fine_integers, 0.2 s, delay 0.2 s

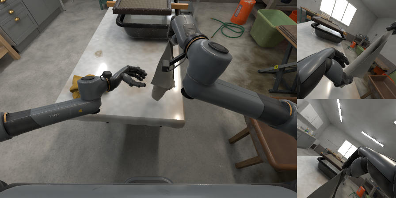R 565 -78 1136, 70 13 -70, 69 12 71, 0, tips 14 41 124, 24 51 125, 6 50 125, -13 48 121. L 533 26 957, -1 -90 -44, -100 1 0, 37, tips 17 -20 123, 26 -74 125, 6 -74 125, -15 -74 121. Base. Head 0 55. Camera 122 0 1394, 57 0 -82, 0 -100 0
56484,-7841,113628,16138,19260,8102,0,1368,4059,12404,2380,5095,12509,560,4969,12539,-1263,4785,12134,53298,2583,95704,15248,-15390,9566,3717,1654,-2009,12332,2597,-7370,12470,560,-7382,12474,-1500,-7392,12095,0,0,0,14,9588

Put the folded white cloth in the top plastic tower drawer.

56489,-7850,113624,16139,19265,8101,47,2151,7607,10618,2185,2849,11425,560,3754,11838,-1298,4776,12135,53433,709,94933,15237,-15420,9561,3795,1648,-1928,12352,2583,-7390,12473,560,-7399,12480,-1524,-7409,12095,-5,0,-2,34,9595
